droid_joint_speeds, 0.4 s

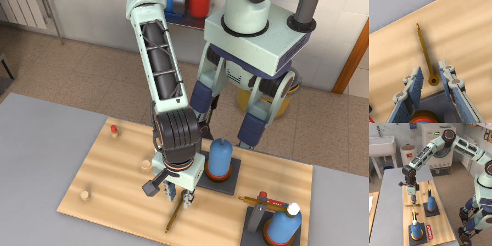R joints 16 66 62 86 -61 67 43, 556 201 926, -1 0 -100, 27 -96 0, 30. Torso joints 422. Camera 820 450 1687, -46 -41 -79, -66 75 0

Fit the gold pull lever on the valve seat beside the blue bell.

[-0.03, 0.07, -0.09, 0.01, -0.05, -0.11, 0.03, 0.78, 0.000]
